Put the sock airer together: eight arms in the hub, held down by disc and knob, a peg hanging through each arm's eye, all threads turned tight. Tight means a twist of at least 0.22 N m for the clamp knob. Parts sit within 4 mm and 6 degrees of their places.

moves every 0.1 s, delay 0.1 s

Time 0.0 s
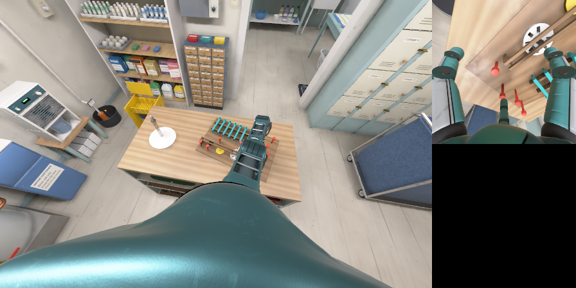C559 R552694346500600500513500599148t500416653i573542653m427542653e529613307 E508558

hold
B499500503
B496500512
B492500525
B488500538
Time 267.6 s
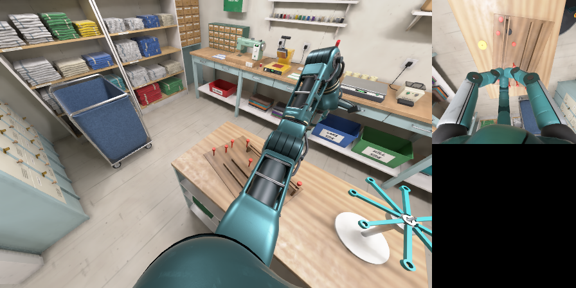C547 R588592360500600500401500485000t500492652i507504653m493504653e543575313 E492546

B500500584
B500500584
B500500582
Ri496498497 B500500579
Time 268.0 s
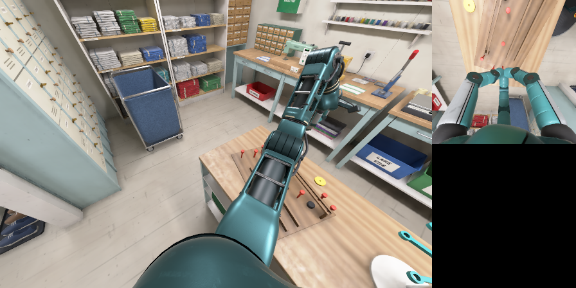C547 R588592360500600500401500485000t500492652i507504653m493504653e543575313 E492546

B500500575
B500500572
R501500499 B500500568
B500500563
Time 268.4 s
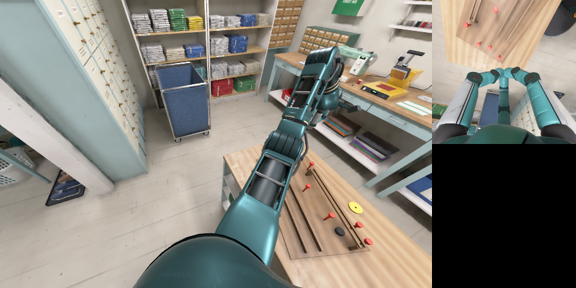C547 R588592360500600500401500485000t500492652i507504652m493504652e545575312 E492546

B500500559
B500500553
B500500548
B500500542
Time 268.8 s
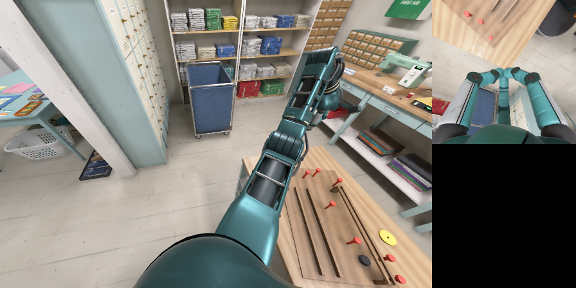C547 R589592360500600500401500485000t500492652i507504652m493504652e543575313 E492546

B500500536
R501500499 B500500530
B501500524
B501500517
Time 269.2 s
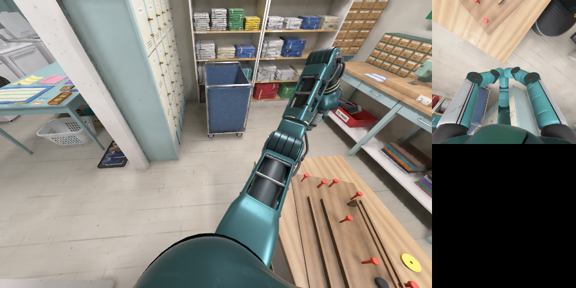C547 R589592360500600500401500485000t500492652i507504652m493504652e544575313 E492546

R501500500 B500500510
Rm505497498
B504500501
B511500500
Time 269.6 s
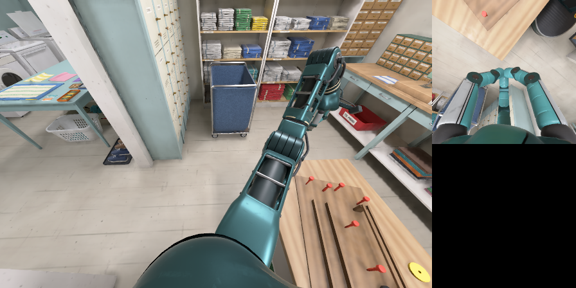C547 R589592360500600500401500485000t500492652i507504652m493504653e543575313 E492546

Rm505497497 B518500500
B525500500
B532500500
B539500500
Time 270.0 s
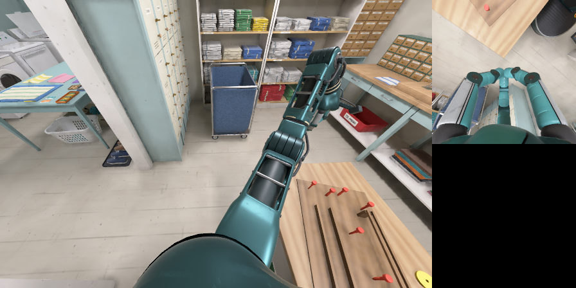C547 R589592360500600500401500485000t500492652i507504652m493504653e543575313 E492546

B545500500
B551500500
B556500500
B560500500
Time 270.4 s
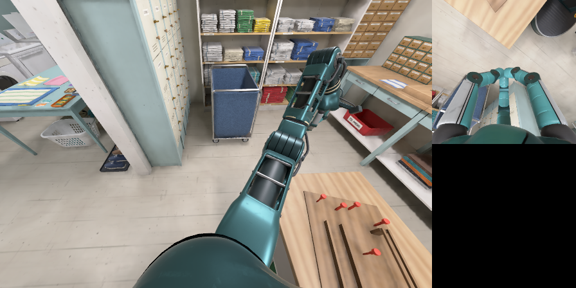C547 R589592360500600500401500485000t500492652i507504652m493504653e543575314 E492546

B564500500
B567500500
R500500500 B570500500
B572500500
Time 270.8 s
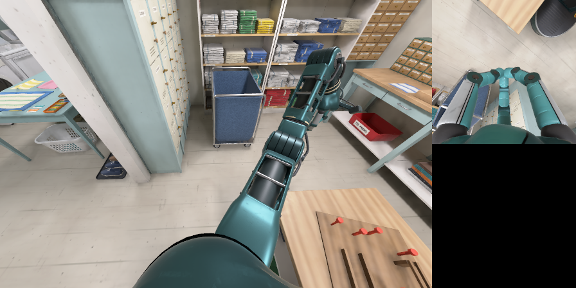C547 R589592360500600500401500485000t500492652i507504652m493504653e543575314 E492546

B572500500
B573500500
B574500500
Rt500504499 B573500500
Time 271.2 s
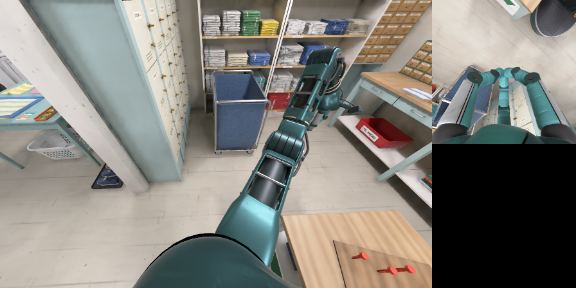C547 R589592360500600500401500485000t500492652i507504652m493504653e543575313 E492546

B570500500
B568500500
B565500500
B561500500
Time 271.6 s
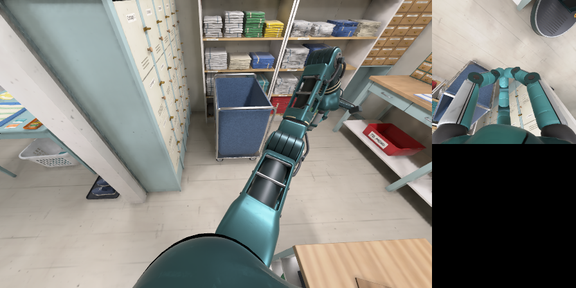C547 R589592360500600500401500485000t500492653i507504652m493504653e543575313 E492546

Ri495497498 B556500500
B551500500
B546500500
Ri495497497 B539500500
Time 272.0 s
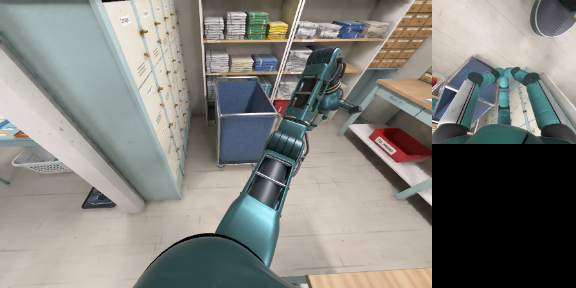C547 R589592359500600500401500485000t500492653i507504653m493504653e543575313 E492546

B533500500
B526500500
B519500500
B512500500
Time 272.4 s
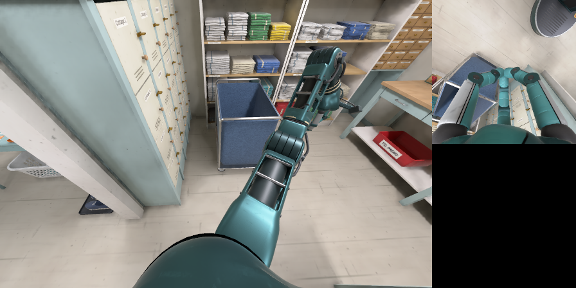C547 R589592359500600500401500485000t500492653i507504653m493504653e543575312 E492546

B506500499
Rt500503498 B506500492
B513500480
R501500500 B523499465
